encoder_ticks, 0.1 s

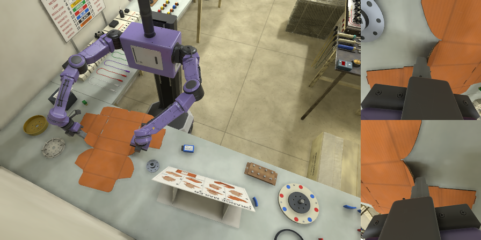R joints 94 23 71 43 -27 -93 35, 664 -193 46, -3 33 -94, 10 -94 -33, 0. L joints 99 30 68 67 -38 -78 57, 629 141 46, 4 -33 -94, 10 -94 33, 0. Torso joints 713. Base. Camera 967 559 1105, -48 -21 -85, -35 94 -3
3115,2312,2857,2532,1735,991,2452,0,3172,2389,2825,2808,1616,1166,2693,0,713,0,0,2048

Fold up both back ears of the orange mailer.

3137,2300,2853,2563,1746,1001,2489,0,3187,2351,2827,2793,1634,1166,2714,0,713,0,0,2048
